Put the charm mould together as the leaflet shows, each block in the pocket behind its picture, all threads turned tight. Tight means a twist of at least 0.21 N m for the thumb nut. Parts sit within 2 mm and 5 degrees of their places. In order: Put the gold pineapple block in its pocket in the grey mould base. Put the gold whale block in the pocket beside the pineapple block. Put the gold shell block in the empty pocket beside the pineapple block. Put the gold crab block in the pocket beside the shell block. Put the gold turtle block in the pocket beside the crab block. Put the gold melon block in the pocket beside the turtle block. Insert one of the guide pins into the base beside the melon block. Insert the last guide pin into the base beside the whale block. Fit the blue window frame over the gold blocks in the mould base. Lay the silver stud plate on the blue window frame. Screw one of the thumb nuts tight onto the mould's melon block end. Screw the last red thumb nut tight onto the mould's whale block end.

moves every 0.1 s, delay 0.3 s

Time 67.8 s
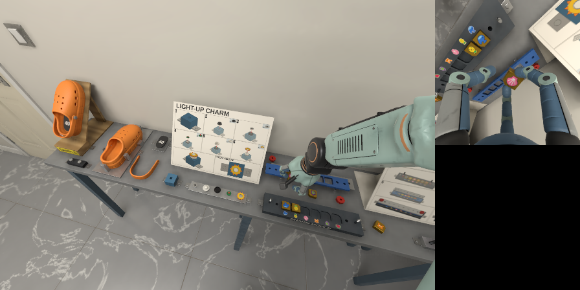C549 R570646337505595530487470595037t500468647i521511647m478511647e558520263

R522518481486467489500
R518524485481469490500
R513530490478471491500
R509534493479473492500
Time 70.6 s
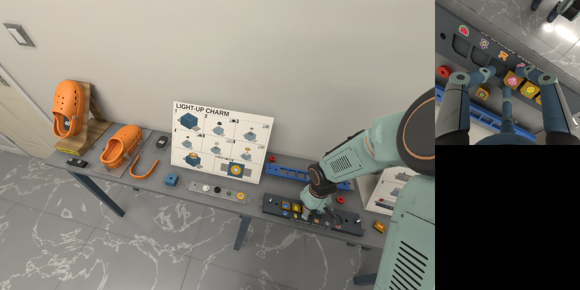C549 R588674320518598496405518526038t500468647i522511647m478511647e567535284

R501467500501500501500t500501500m498501499
R505453498505502502500i505504500m495504500
R512448497511504503500t500502500
R524455493518505503500
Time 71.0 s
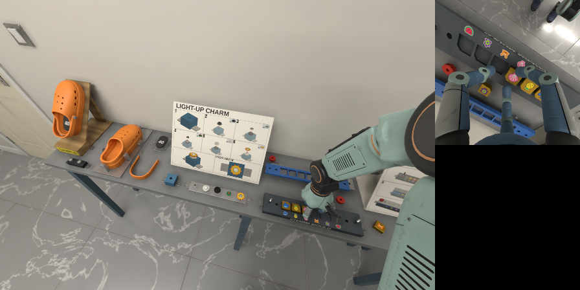C549 R588669320518598497405518526041t500467647i523512646m477512647e566533281

R538463490522507502500m499501500
R549475488516509500500
R555485489507511499500
R557493490502512499500
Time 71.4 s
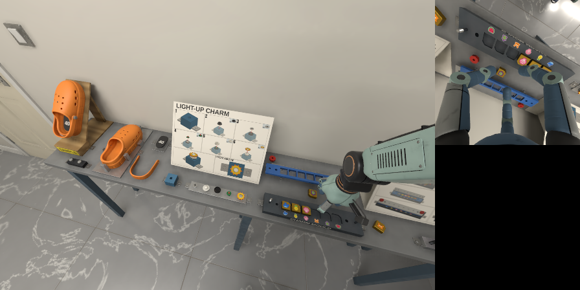C549 R599647318514597521407505536046t500469647i527515647m472515647e565518257

R558499489501512499500
R557506488500512499500
R555513488499512499500
R551524490497512501500
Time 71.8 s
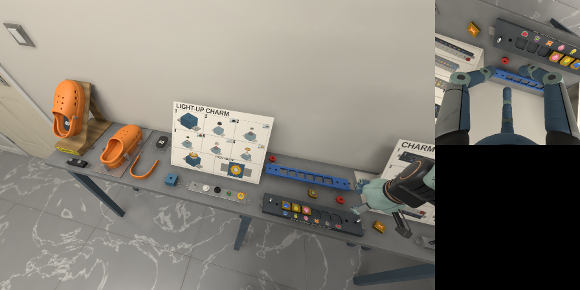C549 R624642312519595525415503552047t500469647i527515647m472515647e572518254

R545535492494511505500
R536545495489510512500
R524549498485509517500
R512544499489506513500
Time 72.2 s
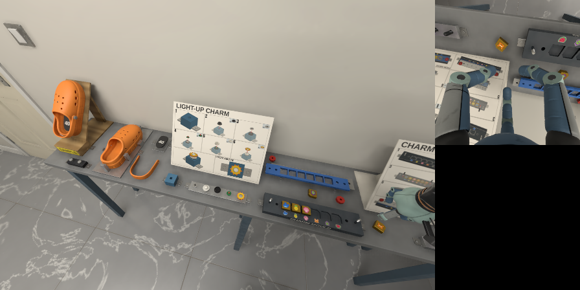C549 R644650308520596519424503565047t500469647i527515647m472515647e583523259

R504534499494504507500
R500517499
R500505500
hold
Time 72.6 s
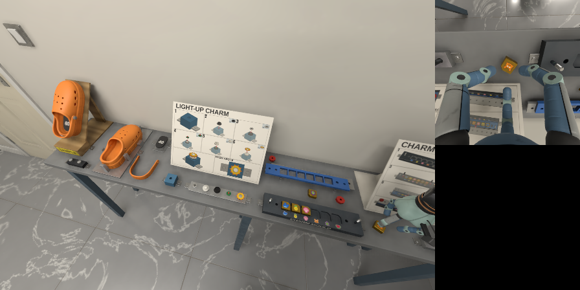C549 R652670306501600501432500573047t500469647i527515647m472515647e602542270

R500500500500500500500
hold
R500501500
R500506500
R500512500
